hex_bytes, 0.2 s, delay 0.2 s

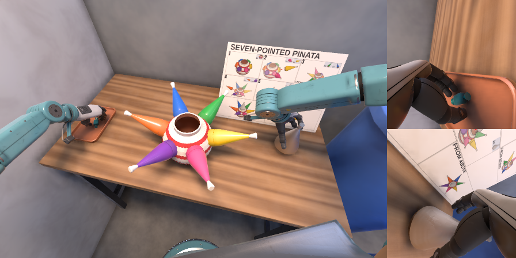R 357 504 360, 42 81 -40, 68 1 73, 96, tips 15 -12 123, 21 106 124, 4 107 125. L -418 549 474, -33 88 33, -71 0 -70, 34, tips 16 -20 125, 21 -69 125, 4 -69 125. Base. Camera 571, 0 79 61, 100 0 0

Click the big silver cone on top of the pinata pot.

804803813800800800000800800800800800800800800800800800800800800800D068017D1801800828800800828800800800800
